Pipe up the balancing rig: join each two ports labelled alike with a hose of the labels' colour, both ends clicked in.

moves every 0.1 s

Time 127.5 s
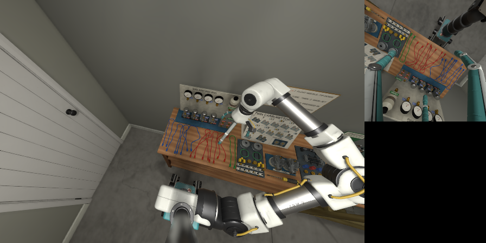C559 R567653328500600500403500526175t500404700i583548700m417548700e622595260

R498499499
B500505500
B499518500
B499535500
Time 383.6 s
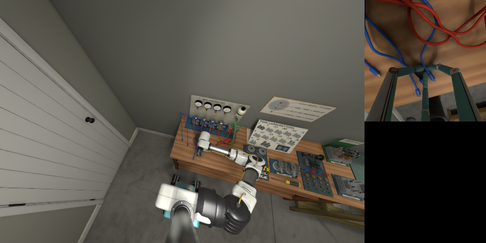C559 R543790340499600491545492411009t500490699i511506700m491505700e614698291

Rt500504500i495498500m505497500
Rt500504500m506496499
Rt500505500i494497499m507496499
Rt500506500m507496499
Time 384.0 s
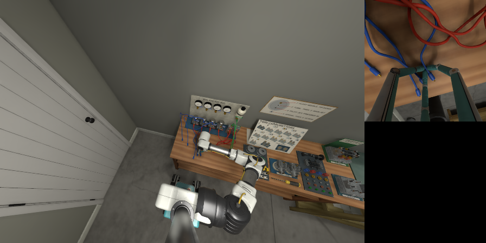C559 R543790340499600491545492411005t500491700i510506701m494503701e614698291

Rt500506500i493496499m507496499
R499499497t500503499i496497498m505498498
R499495497t500510496i487492495m513493494
R499488497t500517493i479488491m521488490
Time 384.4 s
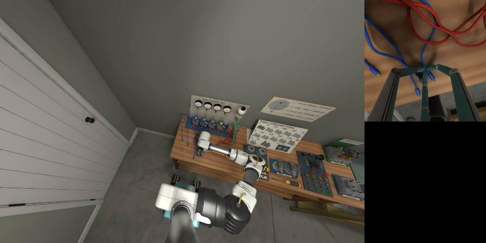C559 R543790339499600490545492411003t500493700i510506701m495502701e614698291

R499480499t500520492i474485488m526486487
R499479500
R499482500
R499488500
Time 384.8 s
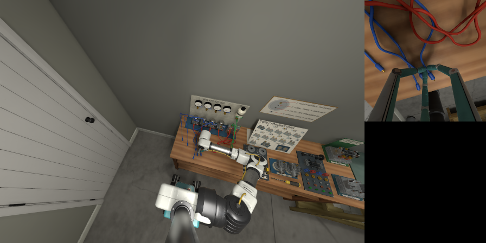C559 R543784339499600491545492411001t500495699i510505701m495502701e615695291

hold
R499497499
hold
hold
R502494499500501500500t500523489i467481483m532482482
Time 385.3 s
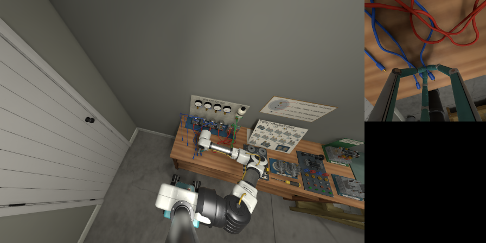C559 R543783339499600490545492411001t500495699i510505701m495502701e615695291

R505488499500502500500t500525488i466480481m534481480
R512477498500504500500i465480481m535481480
R519467498500505500500
R528456500501507500500
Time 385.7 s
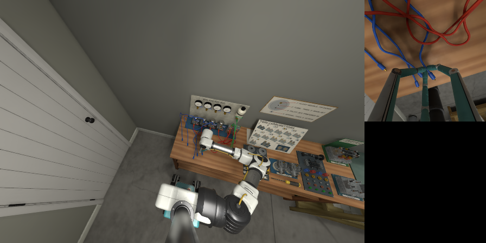C559 R546779339499600490543492410001t500496699i510505700m495502701e618692290

R534449504503507500500
R540449511507505500500
R544452520511502500500
R547459531516498500500
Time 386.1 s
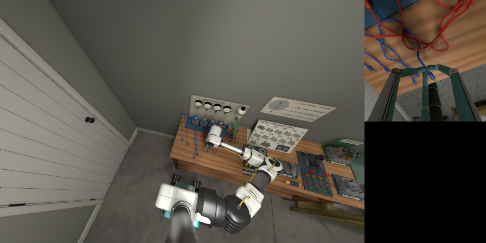C559 R559762342498600497537498407001t500496699i510505701m496502701e627683283

R549467540520494500500
R550473547523491500500
R549478550526489499500
R546481549529490498500
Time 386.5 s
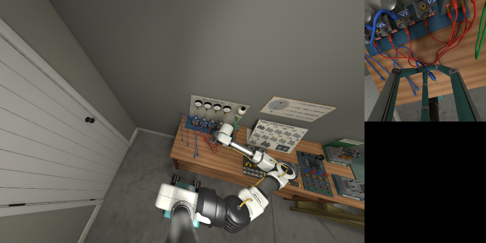C559 R572754355497599516542516411000t500496699i510505701m496502701e634678273

R542484545531491498500
R536486538534494498500
R530488531536496499500
R523490524539499500500
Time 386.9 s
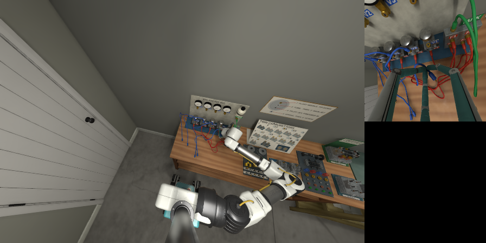C559 R586749372496588547550542425000t500496699i510505701m496502701e639678260

R517491519541500501500
R512493515540500502500
R508495513538500502500
R506497513535499502500
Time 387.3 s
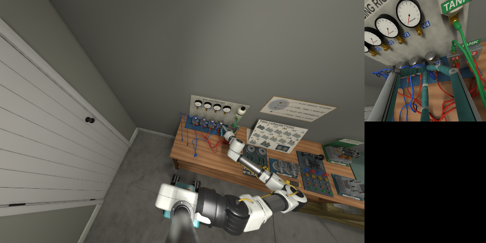C559 R592744382496561579550570449000t500496699i510505701m496502701e639686246

R504500515533499502500
R503504516529499502500
R503509518524500501500e450580476
R504513517517501501500e445576482
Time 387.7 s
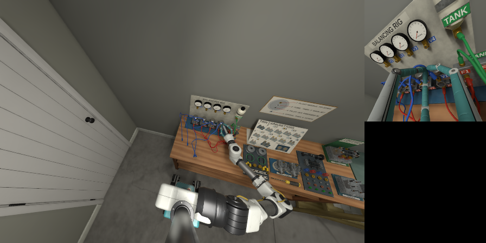C559 R593742389494527596548585480000t500496699i510506701m496502701e630706238

R503515515511501500500e449562490
R501514512e460544496
R499510510e472528500
R498505507e483517502
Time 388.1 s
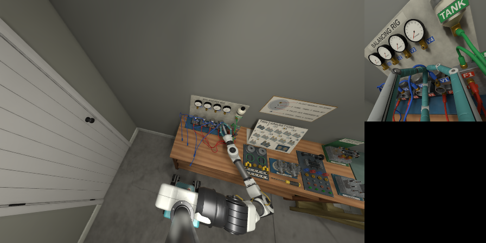C559 R595746393494518598547587487000t500496699i510506701m496502701e617722236

Re490509501
hold
hold
hold
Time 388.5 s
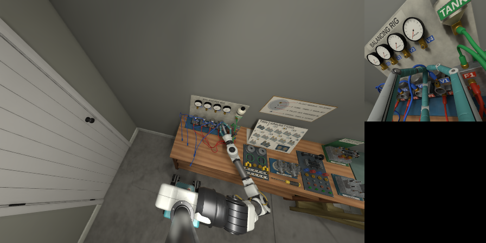C559 R595747395495517598548587487000t500496699i510506701m496502701e615724236

hold
hold
hold
R497496500
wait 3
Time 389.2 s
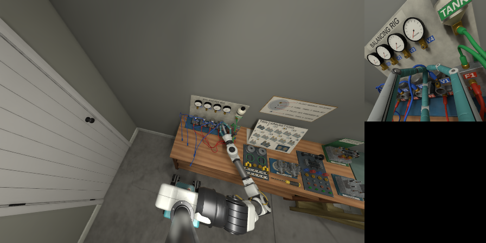C559 R595747395495517598547587487000t500496699i510506701m496502701e615723237

hold
R496499499
R494502500
R493505500
R492507500
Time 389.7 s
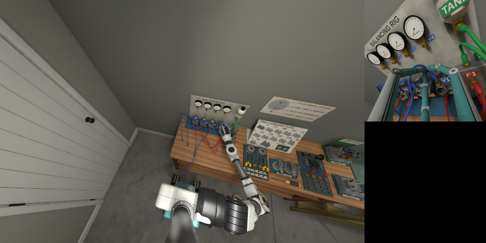C559 R593748395494517598548587488000t500496699i510506701m496502701e614724237

R494507501
R496505501
R496503502
R497501503
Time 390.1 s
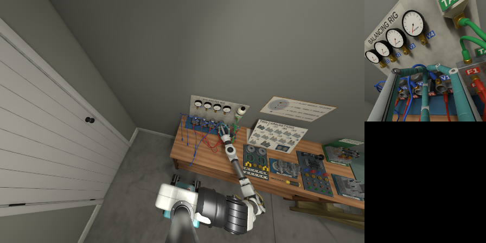C559 R593751396495517598548587487000t500496699i510506701m496502701e610728237

R496501503
R497501503
R497501503
R497502502
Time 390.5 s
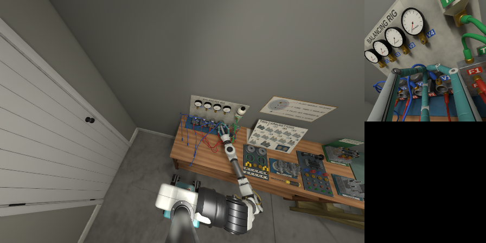C559 R592751397494517598548587488000t500496699i510505701m496502701e608729237

R497502501
R498503500
R500503498
R501503496
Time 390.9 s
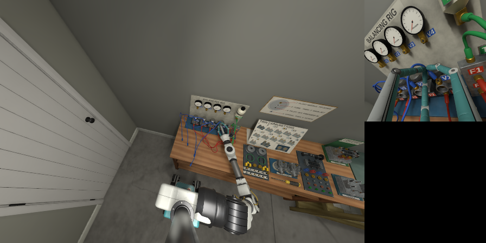C559 R592752397494517598547587488000t500495699i510504701m496501701e605732238

R502503494
R503503493
R503504493
R504505493
